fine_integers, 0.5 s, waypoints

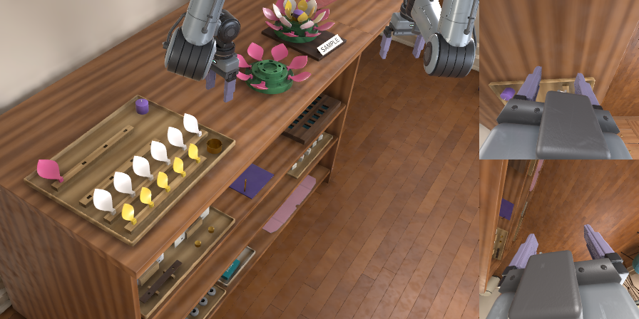R 273 -296 176, 0 0 -100, 0 -100 0, 94. L 219 252 99, -2 2 -100, -82 -57 0, 67. Base. Camera -1084 437 1071, 71 -14 -69, -14 -99 6
27326,-29620,17579,-31402,0,8,9400,21858,25181,9902,-27737,14473,426,6723,0,0,0

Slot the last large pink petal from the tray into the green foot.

27330,-29637,17583,-31416,0,-1,9400,14643,40160,9889,-30783,5763,755,6723,-8,-5,1
